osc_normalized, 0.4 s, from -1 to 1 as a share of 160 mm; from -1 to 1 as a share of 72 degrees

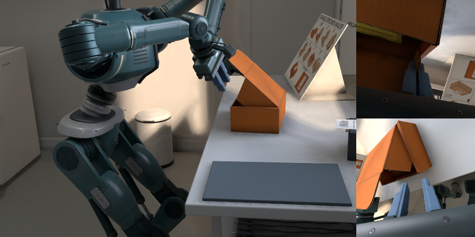R 417 -165 991, 24 52 -82, -18 -81 -56, 24. L 470 83 939, 80 1 -60, -4 100 -4, 2. Base. Camera 693 -1413 1296, -30 90 -30, 95 30 -5

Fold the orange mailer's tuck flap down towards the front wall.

[0.033, 0.047, 0.102, 0.472, 0.292, -0.021, 0.56, 0.000, 0.000, 0.000, 0.000, 0.000, 0.000, 0.99, 0.000, 0.000, 0.000]
